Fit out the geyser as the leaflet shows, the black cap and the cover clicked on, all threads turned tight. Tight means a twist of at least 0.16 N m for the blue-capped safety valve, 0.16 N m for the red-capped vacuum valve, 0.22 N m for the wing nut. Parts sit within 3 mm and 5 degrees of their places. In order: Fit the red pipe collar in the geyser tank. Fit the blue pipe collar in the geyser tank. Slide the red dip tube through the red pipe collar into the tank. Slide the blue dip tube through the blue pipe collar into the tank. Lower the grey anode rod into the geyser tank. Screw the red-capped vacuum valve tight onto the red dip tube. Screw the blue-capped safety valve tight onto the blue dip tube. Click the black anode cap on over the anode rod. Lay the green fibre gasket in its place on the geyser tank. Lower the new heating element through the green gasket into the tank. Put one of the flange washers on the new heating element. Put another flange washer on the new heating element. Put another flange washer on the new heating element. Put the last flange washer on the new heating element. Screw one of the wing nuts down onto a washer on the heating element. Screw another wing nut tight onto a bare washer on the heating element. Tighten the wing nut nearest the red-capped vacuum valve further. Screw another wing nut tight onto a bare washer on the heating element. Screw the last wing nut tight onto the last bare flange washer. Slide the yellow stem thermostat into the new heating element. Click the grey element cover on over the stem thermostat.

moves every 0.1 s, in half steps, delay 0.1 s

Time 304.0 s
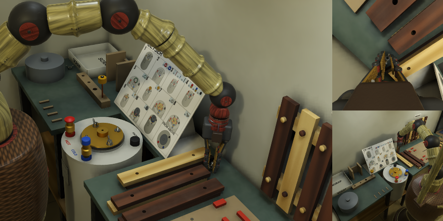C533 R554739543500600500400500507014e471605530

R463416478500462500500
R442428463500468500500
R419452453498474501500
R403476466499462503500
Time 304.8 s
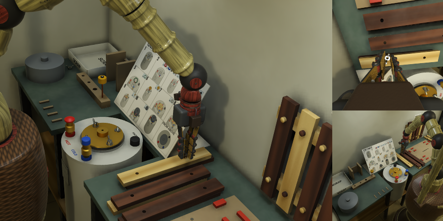C533 R527721536501600500415501448014e450579525

R429490544499408503500
R432490547501408502500
R435492547501408502500
R436490549501408502500
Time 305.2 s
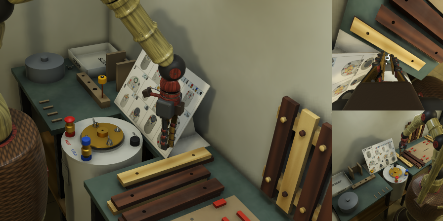C533 R512719545501600499466500406014e441573530

R439490550501408502500
R439490550501408502500
R438492548501410502500
R438492548501410502500
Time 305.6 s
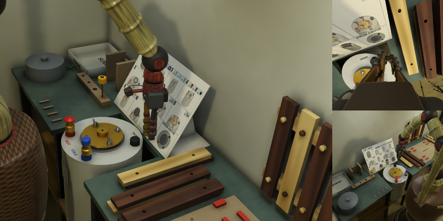C533 R497718558501600500540499408014e432568535

R438494548501408502500
R442494547501408502500
R441498546501408502500
R443500545501408502500
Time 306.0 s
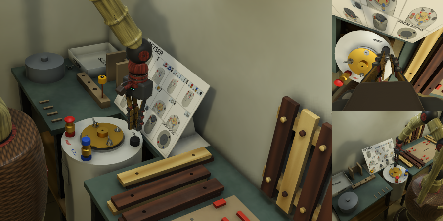C533 R485717568501600500588499452014e425566540

R444506542501410502500
R450510538501414502500
R458516531501422502500
R472516520503442501500
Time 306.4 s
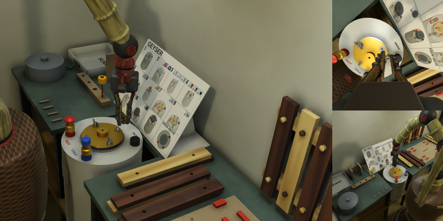C533 R474719577500600499599500515014e421566545

R485516509503464501500
R492512503502480499500
R496506500500490500500
R497502499500496500500
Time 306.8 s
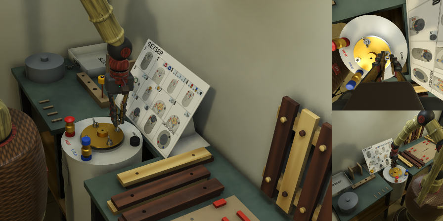C533 R471723580500600500592500539014e422567546

R499500498500498500500
hold
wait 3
R501496497
R502498496
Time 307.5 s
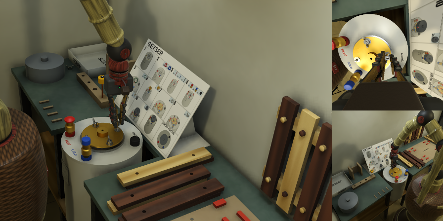C533 R471724580500600500592500540014e422568547

R501498494
hold
hold
R499496498
R499498498
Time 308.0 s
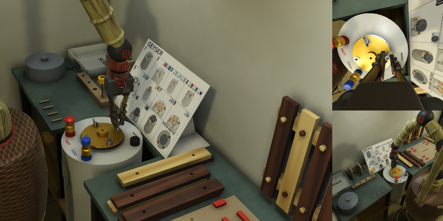C533 R471724580500600500592500540014e422568546

R497500499
R496502498
R498502497
R498502497
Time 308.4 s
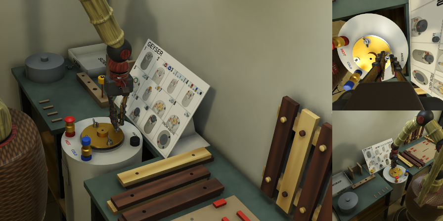C533 R471725580500600500592500540014e423568547

R499502498
R499502498
R499502498
R498504497
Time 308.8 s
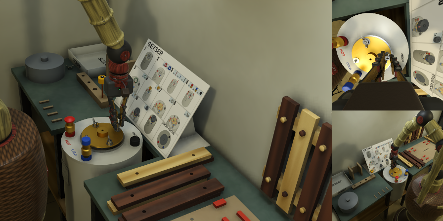C533 R471726580500600500592500540014e423569547

R498504497
R500504496
R501504497
R499506498
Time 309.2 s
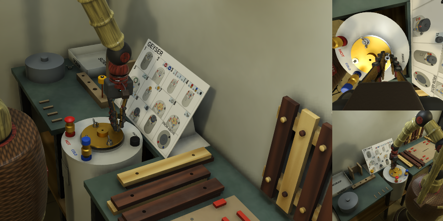C533 R471727580500600500592500540014e424569548

R499504498
R499502498502524499500
R499500498502570499500
R499500498500606500500
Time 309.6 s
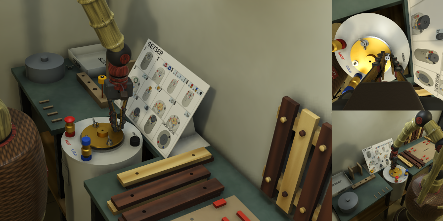C533 R471728580501600500596499529014e425570548

R499500498500618500500
R499500498500620500500
R499500498502620499500
R499500498502620499500
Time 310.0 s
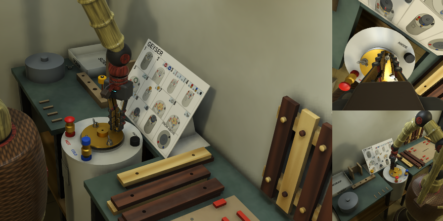C533 R470728579500600500579500439014e425570548

R499500498502620499500
R500500500500620500500
R500500500500620500500
R500500500501620497500
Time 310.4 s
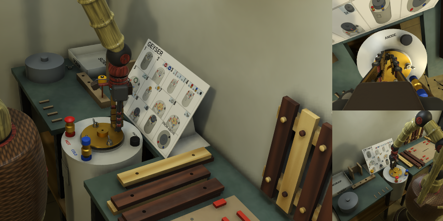C533 R470728579500600499505499400014e425570548

R500500500501622497500
R500500500501622497500
R502500499502620499500
R502500499502620499500
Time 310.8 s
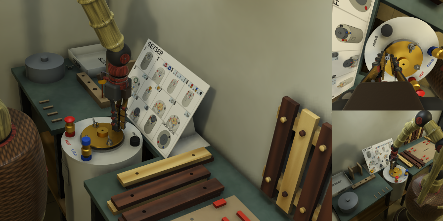C533 R470728580500600499427500431014e425570548

R502500499501620497500
R502500499501620497500
R501500497501620497500
R501500497502620499500
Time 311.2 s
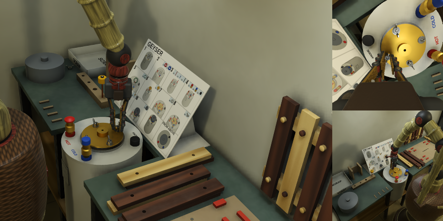C533 R470728580500600500400500500014e425570548

R501500497501620497500
R501498497499594498500
R501498497500548500500
R501498497500516500500
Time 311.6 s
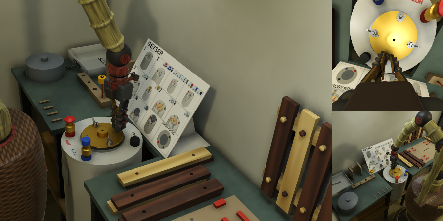C533 R470728580500600500425500566014e425570548

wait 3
R501498497500500500510
R501498497500500500506
hold
hold
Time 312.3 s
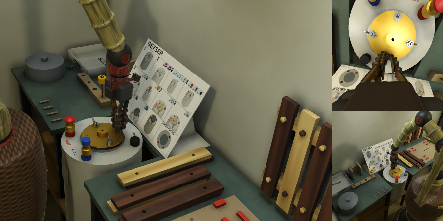C533 R470728580500600500427500568014e425570548

hold
hold
R498492497502500499513
R496482498
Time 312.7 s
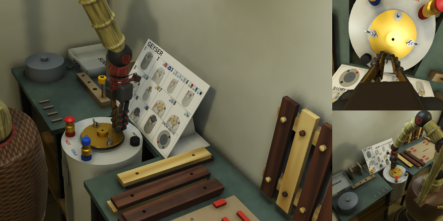C533 R471729580500600500427500568020e425571548

R499474498500474500500
R499472498500428500500
R499476498500394500500
R499482498500384500500
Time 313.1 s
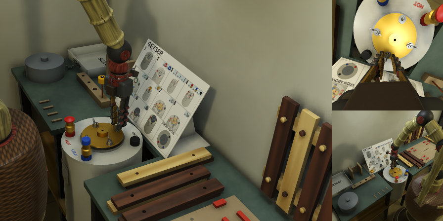C533 R470724580500600500413500550025e422568547

R502488499500382500500
R501492497500382500500
R501496497500382500500
R498496497500382500500
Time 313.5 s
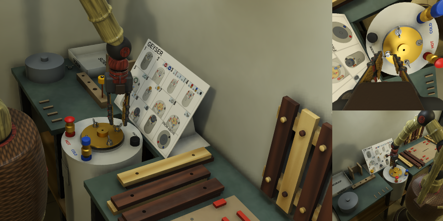C533 R471722580501600500405501467034e421567546

R498498497500382500500
R499496498500382500500
R499498498498382501500
R501498497498382501500
